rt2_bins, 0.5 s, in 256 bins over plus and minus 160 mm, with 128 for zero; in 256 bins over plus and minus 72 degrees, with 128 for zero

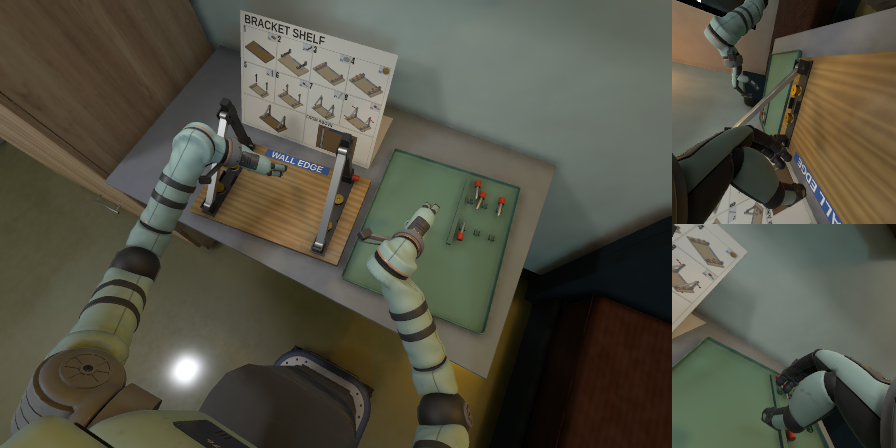R 619 -70 108, 43 5 -90, 86 -32 40, 30, tips 13 18 105, 18 61 105, 4 60 105. L 591 311 106, 52 4 -85, -9 100 -1, 30, tips 13 -18 105, 18 -61 106, 4 -61 106. Base. Camera 278 -73 833, 31 22 -92, 46 -89 -5

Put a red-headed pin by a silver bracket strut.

0 137 103 123 141 134 100 160 128 128 128 128 128 128 128 128 128 129 126 124 127 129 128 158 128 128 128 128 128 128 128 128 128 128 128 128
